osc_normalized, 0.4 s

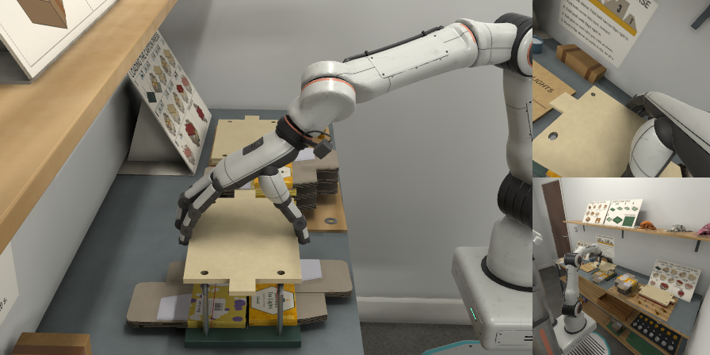R 657 276 131, 1 3 -100, 100 2 1, 136, tips 22 -33 165, 30 168 165, 6 168 167, -17 168 161, -40 157 139. Base. Camera 622 1372 759, 0 -91 -42, -100 0 1

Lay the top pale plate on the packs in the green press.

[0.004, -0.005, -0.195, 0.006, 0.000, -0.001, -1.00, 0.000, 0.000, 0.000, 0.000, 0.000, 0.000, 0.000, 0.000, 0.000, 0.000, 0.000, 0.000, 0.000, 0.000, 0.000, 0.000, 0.000, 0.000]
